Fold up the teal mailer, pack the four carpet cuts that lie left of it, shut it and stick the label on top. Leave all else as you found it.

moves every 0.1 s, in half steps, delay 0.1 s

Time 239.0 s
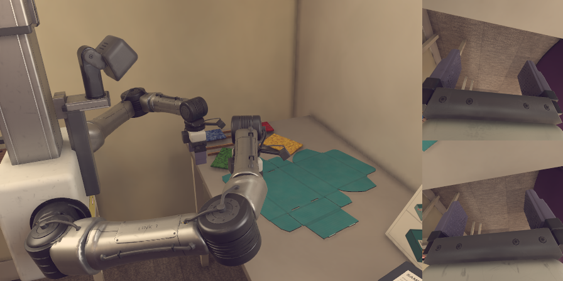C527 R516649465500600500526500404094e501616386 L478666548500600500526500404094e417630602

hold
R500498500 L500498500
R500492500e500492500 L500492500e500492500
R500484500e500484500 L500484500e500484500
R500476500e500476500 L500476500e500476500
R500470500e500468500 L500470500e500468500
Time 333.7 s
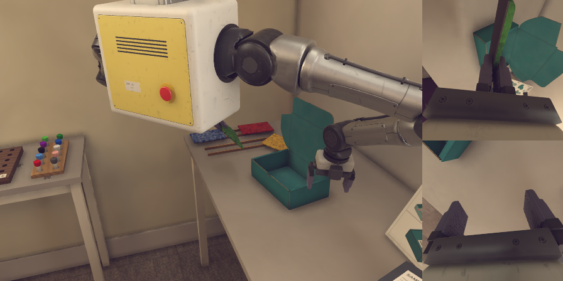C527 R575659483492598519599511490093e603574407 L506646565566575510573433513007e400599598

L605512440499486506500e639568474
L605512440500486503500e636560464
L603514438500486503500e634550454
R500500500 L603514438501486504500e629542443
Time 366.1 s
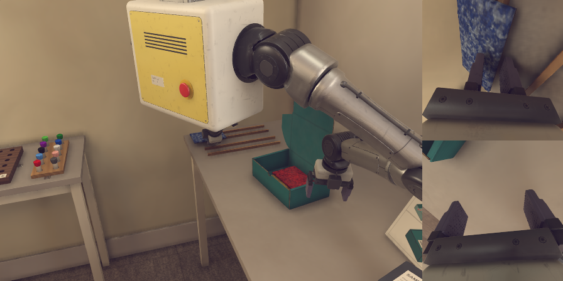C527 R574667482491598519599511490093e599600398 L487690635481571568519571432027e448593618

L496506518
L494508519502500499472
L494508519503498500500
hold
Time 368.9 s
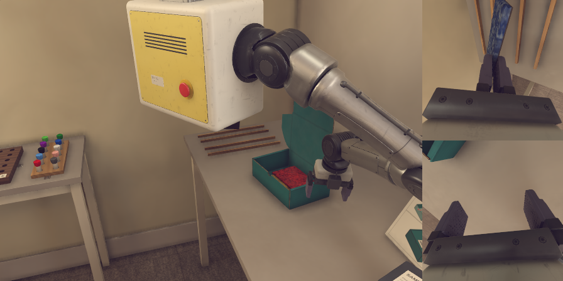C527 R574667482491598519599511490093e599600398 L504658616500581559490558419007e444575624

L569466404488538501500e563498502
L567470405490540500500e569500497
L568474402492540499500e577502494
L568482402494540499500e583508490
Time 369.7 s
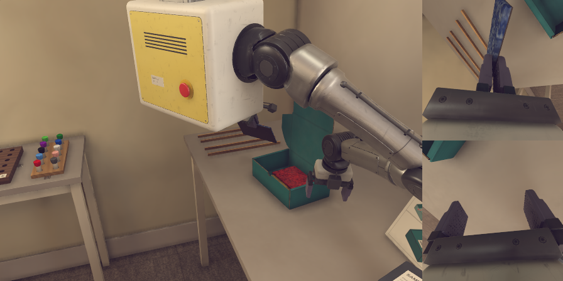C527 R574667482491598519599511490093e599600398 L533649574531586540445551433007e476577620

L570508401501542492500e589520459
L568508402504540492500e588520452
L567510405504538492500e583520448
L566520421504534492500e569520448
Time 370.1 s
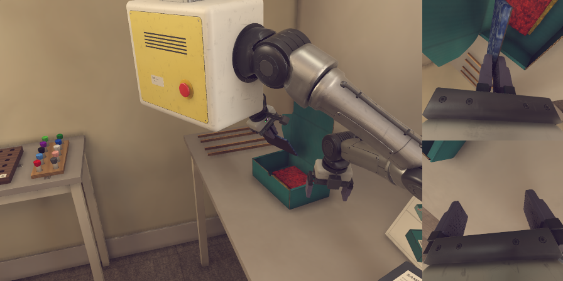C527 R574667482491598519599511490093e599600398 L547651553546583531431555454007e496581611

L560534440504528495500e553522454
L550556467502518499500e534530461
L542570487498510501500e518534470
L528564502e506528481
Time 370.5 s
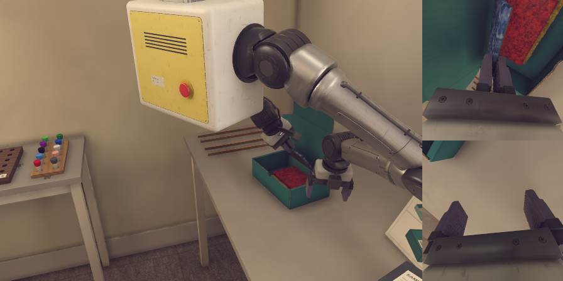C527 R574667482491598519599511490093e599600398 L560660542553582523425558467007e508586601

L517550507500500500521
L506528505
hold
hold
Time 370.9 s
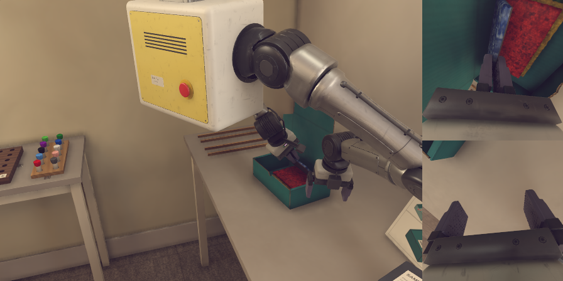C527 R574667482491598519599511490093e599600398 L563669543553582522425557468007e509592598

hold
hold
L501502502
L501510502500500497500
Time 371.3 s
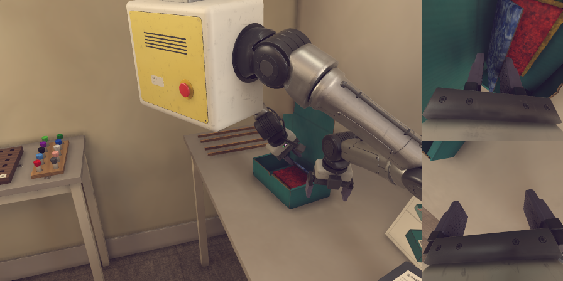C527 R574667482491598519599511490093e599600398 L563669543553582523425557468028e509592598

L501518502502500496512
L493528497500500500500
L488536494496500508527
L487540495493500517500
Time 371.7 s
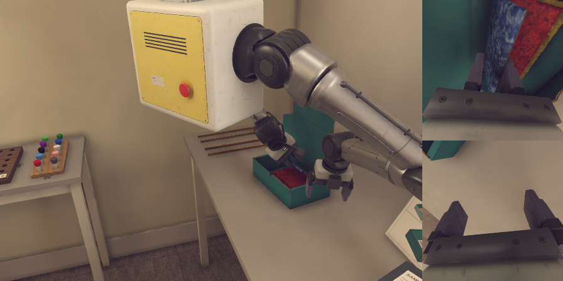C527 R574667482491598519599511490093e599600397 L562673543553582523425558468029e508594597

L489542495490500524534
L496538498490500524500
L502532499491500521518e515496490
L499522498491500521500e515488494
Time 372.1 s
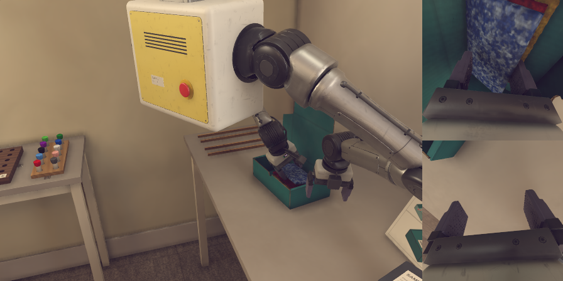C527 R574667482491598519599511490093e599600398 L561682542539590517417543464065e509597595

L496506498491500521495
L492474499489500523500
L494442499491500521490
L497424500491500521500
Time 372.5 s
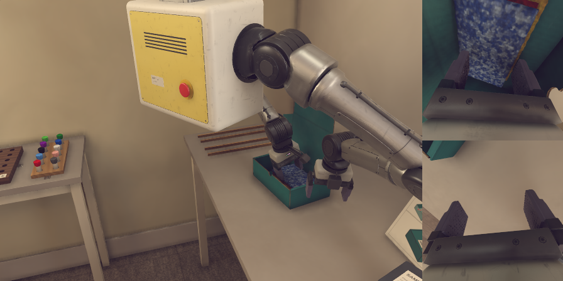C527 R574667482491598519599511490093e599600398 L560682541526596511412528462070e511593595

L496428498491500521500
L498456497
L500486500499500506500
hold
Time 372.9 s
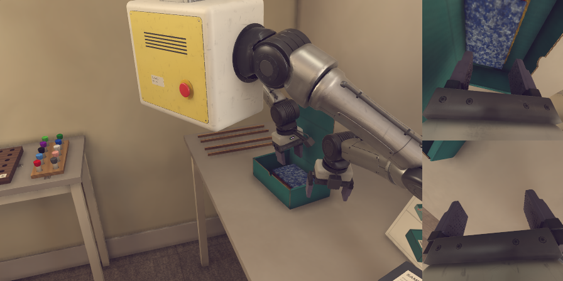C527 R574667483491598519599511490093e599600397 L559668541513599505409514461060e513583598

L500500500500500500500
hold
L502500503e503494500 B499500499
L505500504e504492499 B498501498
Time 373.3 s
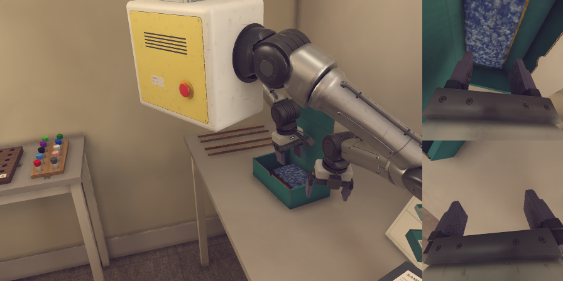C527 R574667482491598519599511490093e599600398 L559668541513599505409514461060e513583598

L508500504 B496502498
L509502509500498500500 B494503497
L510502507 B493504496
L514500510500498500500 B491505495
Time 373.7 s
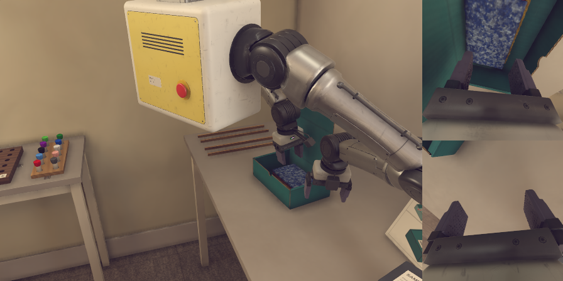C527 R572667481492598519599511489093e597600396 L559668541513599505409514461060e513581597

L518498512500498500500 B490505495
L519500513500498500500 B489506494
L520502515500498500500 B488507494
L522500517500496500500 B487507493
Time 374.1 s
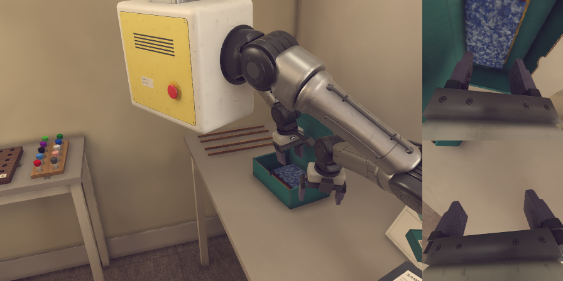C527 R568667478492598520599511488093e591600393 L559668541513599505409514461060e511581595

L522500517500496500500 B486507493
L526500516 B486508492
L526500519500496500500 B485508492
L525500521 B485507492
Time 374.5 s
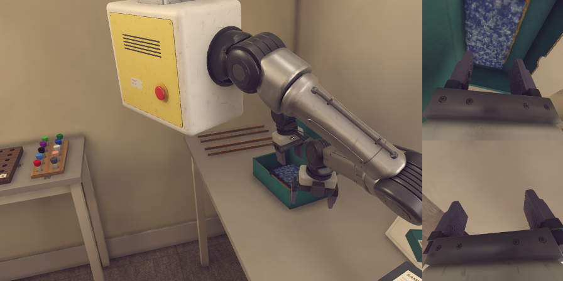C527 R561667475492598520598511486093e583600389 L559668542513599505409514461060e507581593

L523500515500496500500 B485507493
L523500515 B486507493
L524500520500498500500 B486507493
L522500517500498500500 B487507493
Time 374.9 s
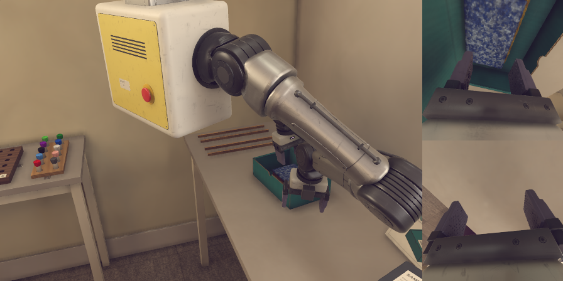C527 R555667471493598520598511484093e574600385 L559668542512599505409514461060e504581589

L520500515e507494495 B488506493
L519500516500496500500 B488505494
L519498513 B490504495
L513500511 B491504496
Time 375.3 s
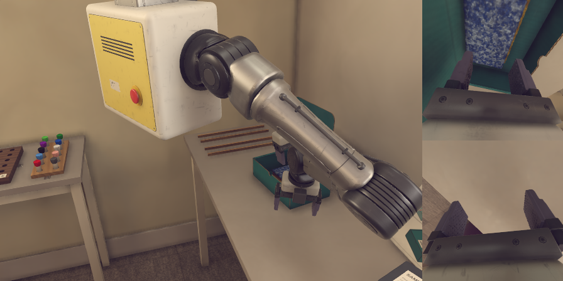C527 R548667468493598520598511482093e566600381 L559668542512599505409513461060e501581586

L513500511 B493504496
L510500507500498497500 B494503497
L506500505 B496501498
L504500502500500500500 B498501499
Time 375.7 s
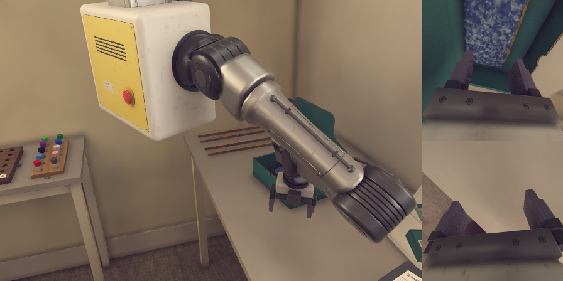C527 R545667466493598520597511481093e561600379 L559668542513599506409514461060e499581584

hold
hold
hold
hold
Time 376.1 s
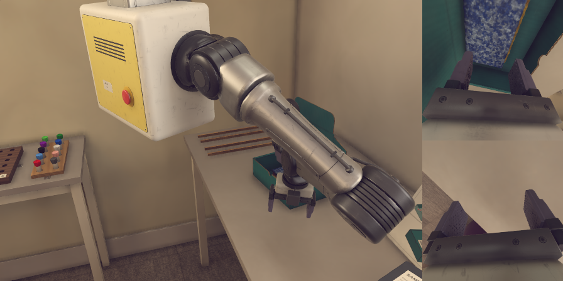C527 R545667466493598520597511480093e561600379 L559668542513599505409514461060e499581584

hold
R529466531502486499488 L475462530492500503494
R559432561503472500475 L453426558483500504488
R575414584506466501500 L445406581481500504500
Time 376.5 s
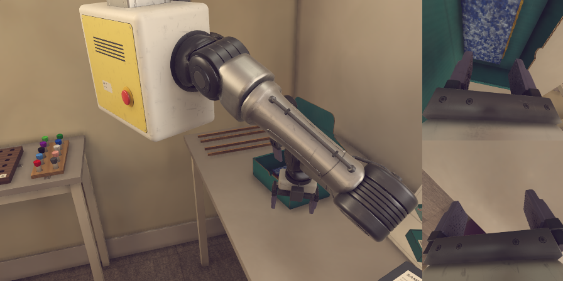C527 R549662469492598520599510487093e562600381 L555664545512599502409511460060e497579587

R573416581504466499462 L444408577479500505483
R571420572504468499500 L451414569479502508500e418446571
R575424574504468499464 L465420572480502507492e432450553
R583434576504470499500 L497430578482500506500
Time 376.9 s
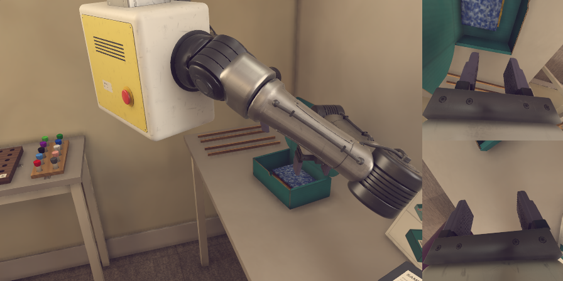C527 R562647484488597521599511509072e572599393 L546647559508599489408503460043e480567605

R590446574504474499474 L527446576485500506496
R596462572504478499500 L560462573486500505500
R598478572506480498486 L579478569488500504500
R585498567504482499500 L580498561490500503500
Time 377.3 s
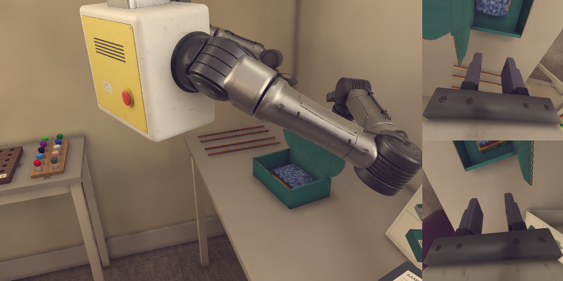C527 R584634502483596521595510531033e580599410 L553634577504597476408494460034e475563609

R569514559504486499500 L570514546491500501500e554524459
R537516535502492499500 L541516523
R513508511 L513508508500500500497
L500504500503500500497
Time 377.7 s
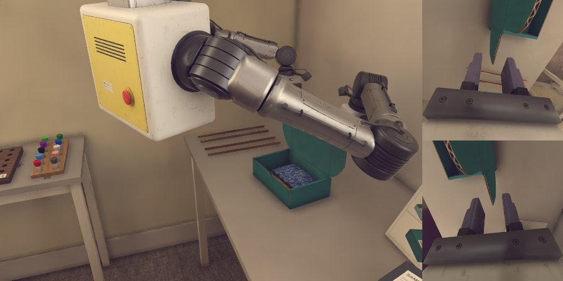C527 R596636513481596522591509539031e583599423 L565636585503596471408491461034e484568602

L500502500502500499497
L502500499500500500497
hold
hold
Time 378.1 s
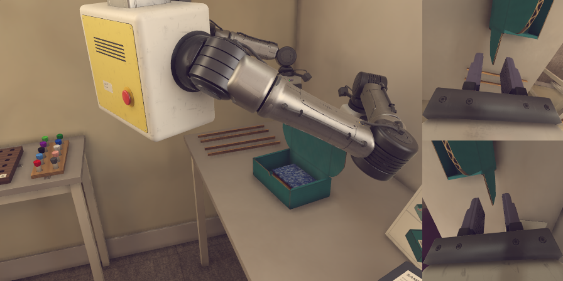C527 R596636512481596522592509539031e583599424 L564636585503596471408491461031e485568602

hold
hold
L498500501
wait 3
R490528503504500495500 L497526490503500493500
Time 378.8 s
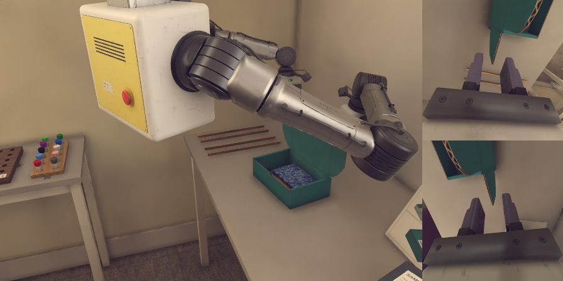C527 R595636512482596522592509539031e583599423 L564636585503596471408491461031e485568602

R481554504505502489482 L497552478505502489483
R479562505504502492500 L494562475504502492500
R489546508502500496468 L500548483502500496469
R499526508 L505524494
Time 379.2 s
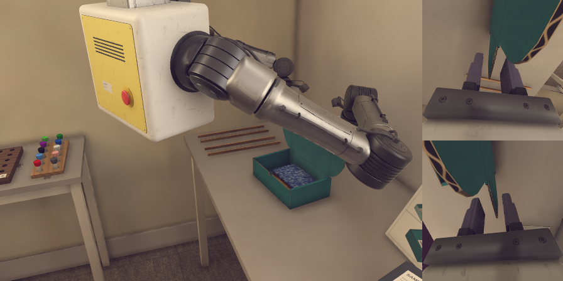C527 R592646513486596525592503538031e581603422 L563646581508596474408497462030e484573602

hold
L500500500
hold
hold
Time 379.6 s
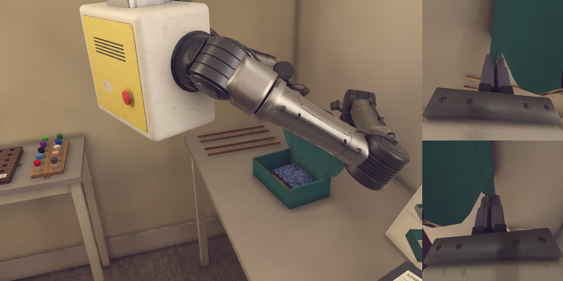C527 R592648514487596525592503539003e580604423 L564648581508596474408497461003e484575601

R499500498500504500500 L499500498500496500500
R490500497500528497500 L491500494500474497500e488488514
R481500494501552494500 L483500490502448496500
R475500496502566496500 L481500487502434496500
